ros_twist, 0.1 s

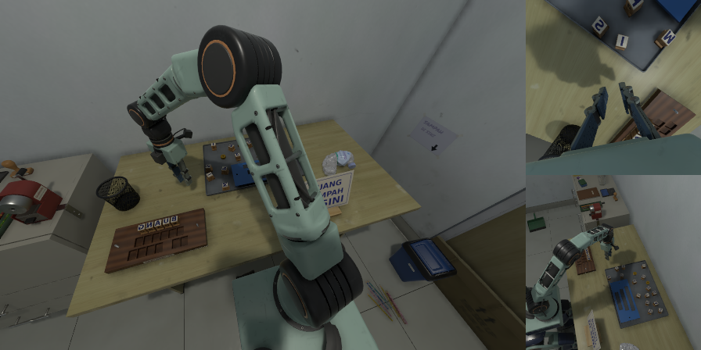R 495 287 79, 0 0 -100, -67 -75 0, 28. Base. Camera -5 113 603, 63 -18 -76, -28 -96 0

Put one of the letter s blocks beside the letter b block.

twist: {linear: {x: 0.177, y: -0.169, z: -0.002}, angular: {x: -0.02, y: 0.01, z: 0.99}}
gripper: {position: 0.028}
cmd_vel: {linear: {x: 0.000, y: 0.000}, angular: {z: 0.00}}
